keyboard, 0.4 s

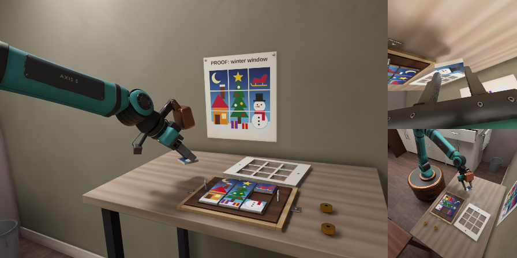R -35 248 823, 60 73 32, -47 -1 88, 47. Camera 326, -1 20 98, 100 6 0

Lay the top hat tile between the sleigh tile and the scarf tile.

> d50 r1 s53 e16 x6
